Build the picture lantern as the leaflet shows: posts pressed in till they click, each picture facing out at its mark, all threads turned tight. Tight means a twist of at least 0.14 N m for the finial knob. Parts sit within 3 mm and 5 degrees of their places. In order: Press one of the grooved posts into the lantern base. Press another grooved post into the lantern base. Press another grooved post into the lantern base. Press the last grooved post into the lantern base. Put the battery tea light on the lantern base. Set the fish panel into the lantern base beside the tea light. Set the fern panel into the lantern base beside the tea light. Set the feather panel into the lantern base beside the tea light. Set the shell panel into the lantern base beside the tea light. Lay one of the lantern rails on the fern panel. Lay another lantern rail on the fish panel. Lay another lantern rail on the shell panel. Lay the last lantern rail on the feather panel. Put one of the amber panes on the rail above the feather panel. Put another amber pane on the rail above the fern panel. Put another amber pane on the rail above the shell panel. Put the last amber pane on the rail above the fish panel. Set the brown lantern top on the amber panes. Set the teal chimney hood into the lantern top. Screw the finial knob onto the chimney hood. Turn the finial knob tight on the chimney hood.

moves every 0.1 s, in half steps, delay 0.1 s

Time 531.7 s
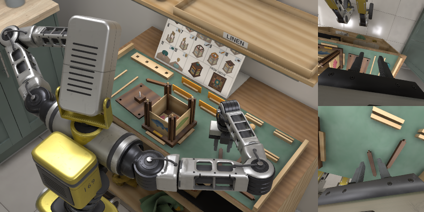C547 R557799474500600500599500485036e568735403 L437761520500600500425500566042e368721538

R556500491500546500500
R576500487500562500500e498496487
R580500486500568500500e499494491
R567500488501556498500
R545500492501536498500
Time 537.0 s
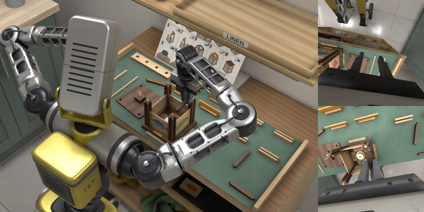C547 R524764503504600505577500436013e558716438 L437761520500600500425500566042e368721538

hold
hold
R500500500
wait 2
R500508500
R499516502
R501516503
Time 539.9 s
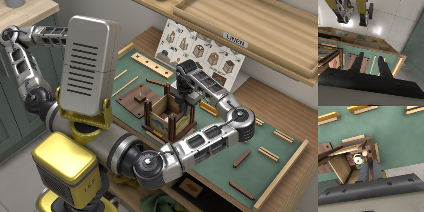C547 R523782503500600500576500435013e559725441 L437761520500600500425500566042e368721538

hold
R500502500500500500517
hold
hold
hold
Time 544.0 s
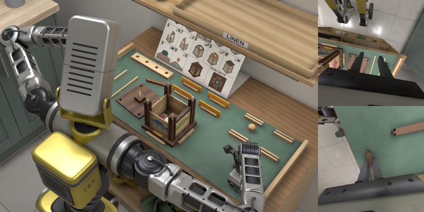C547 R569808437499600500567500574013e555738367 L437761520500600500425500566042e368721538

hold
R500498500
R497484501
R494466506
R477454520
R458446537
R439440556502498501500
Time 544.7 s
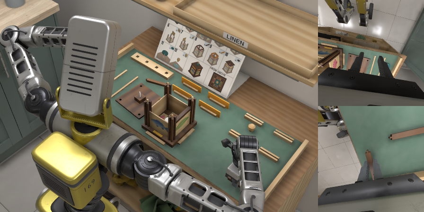C547 R566800440500600500567500574013e556738368 L437761520500600500425500566042e368721538

R428438567503498503500
R422436569e532478569
R422436569501500503500e533470580
R422436569501500503500e529464585
R421438569503498505500
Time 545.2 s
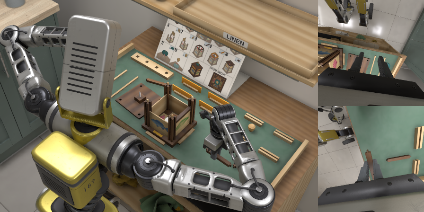C547 R546783457498600502566500575013e563733384 L437761520500600500425500566042e368721538

R420438571
R422438571503500503500
R422442571503500503500
R422448569e485454603
R419462572501498503500e476458606
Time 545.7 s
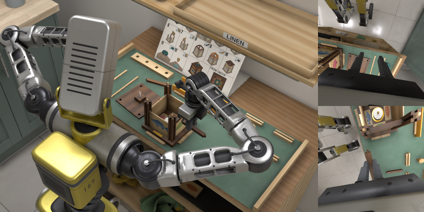C547 R524767476495600504566500575013e566723412 L437761520500600500425500566042e368721538

R416476576e466466609
R416488577e459472606
R419496574
R434506560
R451514545
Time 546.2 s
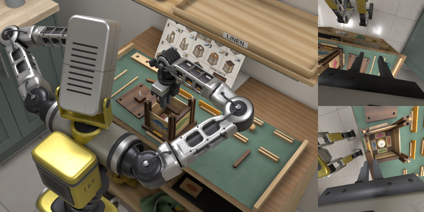C547 R502762496495600503565501576013e556713441 L437761520500600500425500566042e368721538

R472520527502498501500
R487522513
R497514503
hold
hold
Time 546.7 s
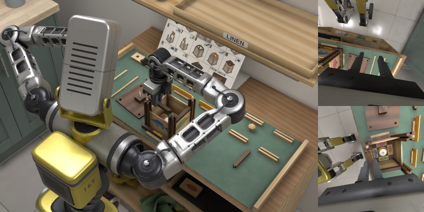C547 R497766501495600504565500576013e552715449 L437761520500600500425500566042e368721538

hold
R500500500
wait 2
R500508500
R501514498
R501514498
R500512500
R503512499
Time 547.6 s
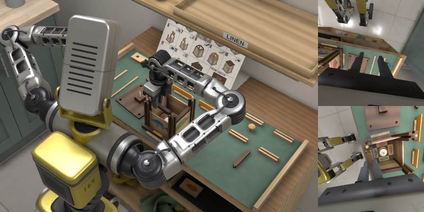C547 R497768501495600504565500576013e552716449 L437761520500600500425500566042e368721538

R503510497
R503508497
R501508498
R500510500499500497500
R500510500497500495500
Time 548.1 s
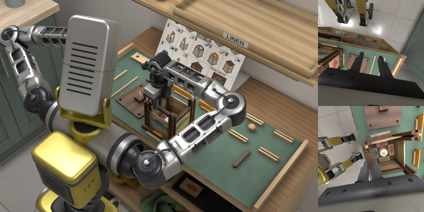C547 R497771501495600504565500576013e553717449 L436761520500600500425500566042e368721538

R500506500497500497500
hold
hold
R500506500499500497500
R500512500497500495500
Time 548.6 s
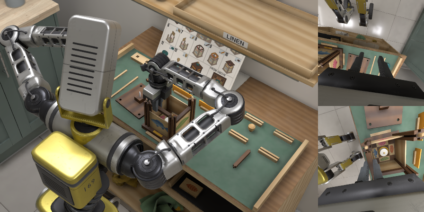C547 R497772501497600503565500576013e552717450 L437761520500600500425500566042e368721538

R499516502496500494500
R499520502
R500530500498500499500
R500536500
R500532500
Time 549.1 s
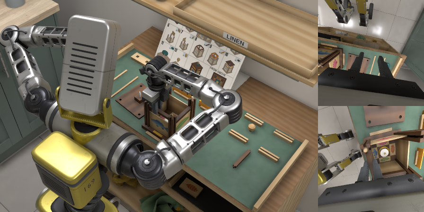C547 R497777501500600500565500576013e551719453 L437761520500600500425500566042e368721538

R498522499
R500512500
R500504500
hold
hold
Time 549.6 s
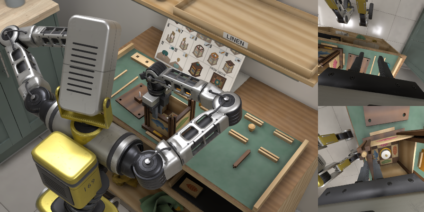C547 R497782501500600500565500576013e551722453 L437761520500600500425500566042e368721538

R500500500500500500517
hold
hold
hold
R500488500
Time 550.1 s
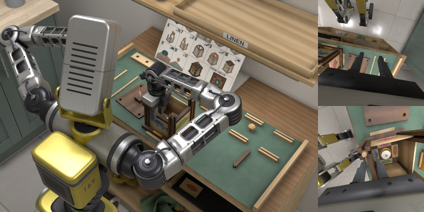C547 R497782501500600500565500576030e551722453 L437761520500600500425500566042e368721538

R500470500
R507454498500496500506
R520446492500488500500e508472477
R537442485497478501500e516474465
R552440477497468501500
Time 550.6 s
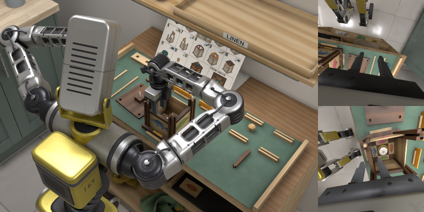C547 R500772500500600500560500580036e551717451 L437761520500600500425500566042e368721538

R560450471497464501500
R562470470497464501500
R565494469498464499500
R570516466498460499500
R580536461500454500500
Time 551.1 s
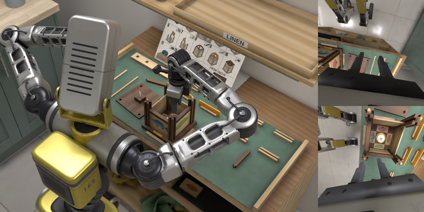C547 R516764492499600498530502595036e559717437 L437761520500600500425500566042e368721538

R588550457500450500500
R593558455500446500500
R593562453501446498500e520538414
R593562453503446499500e512530413
R593560453502444501500
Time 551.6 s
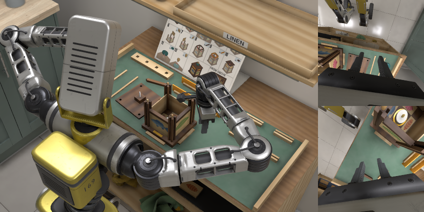C547 R541779480500600498482502598036e567728416 L437761520500600500425500566042e368721538

R593560455500444500500
R591560454501446498500
R584556456501450498500
R573550463502456501500
R557538473502466501500
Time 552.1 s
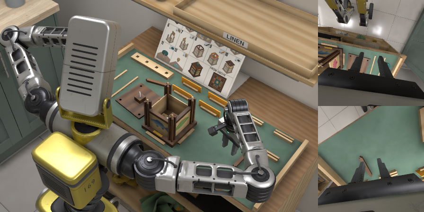C547 R565794468500600500438500579036e567736397 L437761520500600500425500566042e368721538

R540524482500476500500
R523514489500486500500
hold
hold
hold
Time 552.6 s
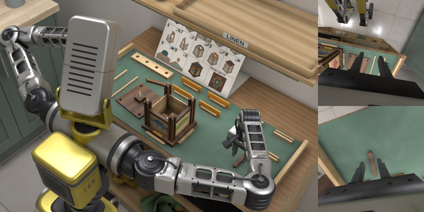C547 R573799464499600500427499568036e566738392 L437761520500600500425500566042e368721538

hold
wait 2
R506508508
R511518516
R510528514
R506532506
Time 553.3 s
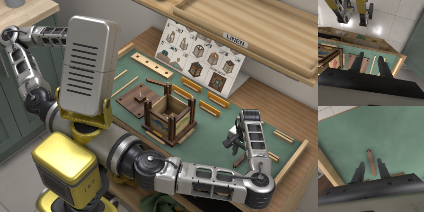C547 R574802466500600500427500568036e567739395 L437761520500600500425500566042e368721538

R502530501
R500524500501500498486
R500514500
hold
hold
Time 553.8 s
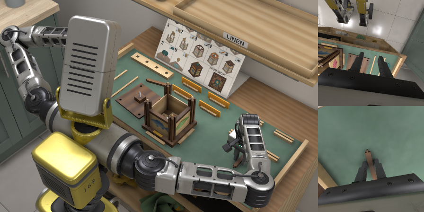C547 R574808467500600500427500568022e567740396 L437761520500600500425500566042e368721538

R500498500500500500478
hold
hold
hold
R500498500
R497482501
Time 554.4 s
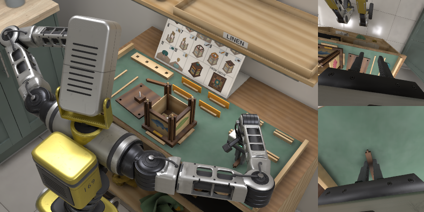C547 R574808467500600500427500568013e567740396 L437761520500600500425500566042e368721538

R489464507e501486503
R468448521e504480514
R444438536501500498500e503478528
R422430550503500497500
R410428557504500495500
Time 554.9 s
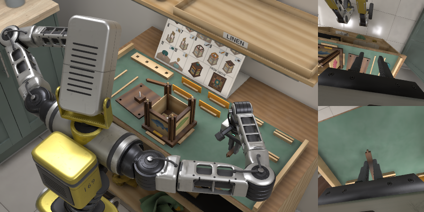C547 R565795472501600501427500568013e567736399 L437761520500600500425500566042e368721538

R405428557503500497500
R405428559503502497500
R407428560503502497500
R407430560503500497500e481452589
R407432560503500497500e475452589
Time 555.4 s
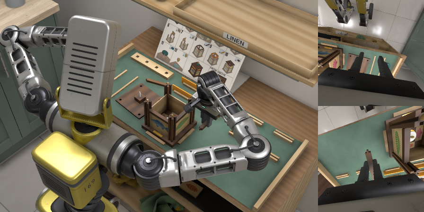C547 R540776488506600504428501569013e567729418 L437761520500600500425500566042e368721538

R407438560505500497500e466458590
R406456562503498499500e459466592
R405472564499496502500e450474593
R402484569499494502500e442482594
R401496571501494503500e435490590
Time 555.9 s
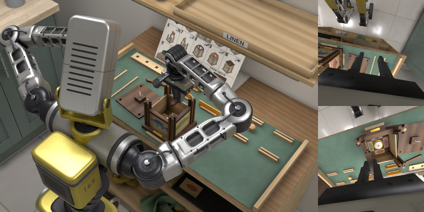C547 R514763505507600505426501568013e556718444 L437761520500600500425500566042e368721538

R415504560501494503500e440496573
R434510546499496504500e451500553
R462518527e470506532
R481522513e489512515
R494514504
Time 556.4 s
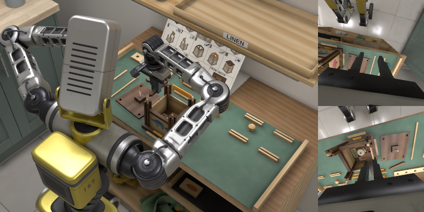C547 R496765518505600505424501565013e542717461 L437761520500600500425500566042e368721538

hold
hold
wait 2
R500508500
R502516501
R502516501
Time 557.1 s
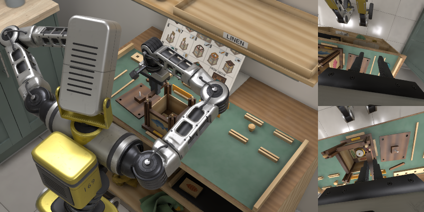C547 R496768518504600505424500565013e542719462 L437761520500600500425500566042e368721538

R500512500
R499510497
R497510497
R497510497
R498508499
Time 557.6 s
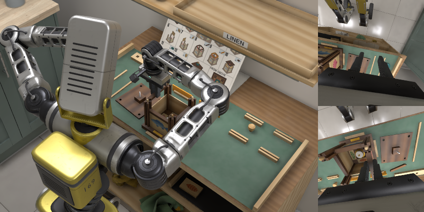C547 R495771518505600505424500565013e542720462 L437761520500600500425500566042e368721538

R500508500497500501500
R500508500497500503500
R500506500497500503500
hold
hold
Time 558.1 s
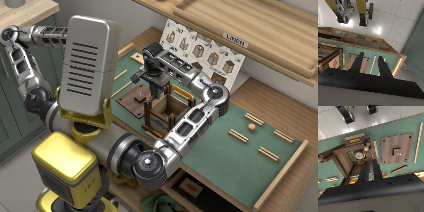C547 R496773518503600503424500565013e542722462 L437761520500600500425500566042e368721538

hold
R499504502499500502500
R499510502497500503500
R502514501494500504500
R502518501
R500528500
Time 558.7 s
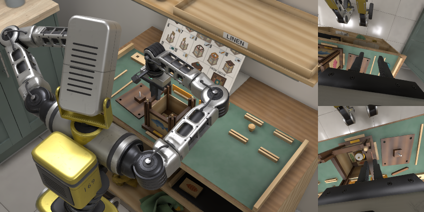C547 R496775518500600500424500565013e542723463 L437761520500600500425500566042e368721538

R500538500
R500534500
R500522500
R500510500
hold
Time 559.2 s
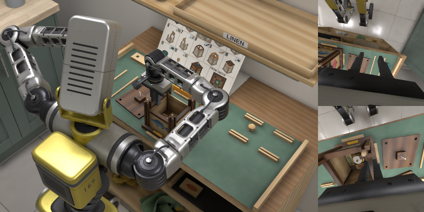C547 R496782518500600500424500565013e543727463 L437761520500600500425500566042e368721538

hold
R500502500499500502517
hold
hold
hold
R500486500
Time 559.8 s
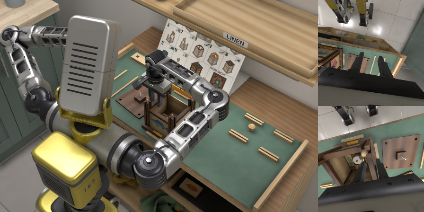C547 R496783518500600500424500565030e543728463 L437761520500600500425500566042e368721538

R500462500
R500436500
R500420500
R500424500
R500442500
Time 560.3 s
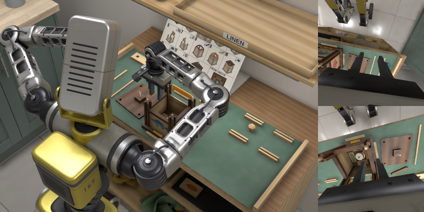C547 R496770518500600500424499565030e542722463 L437761520500600500425500566042e368721538

R500466500
R500486500
hold
hold
B500500504
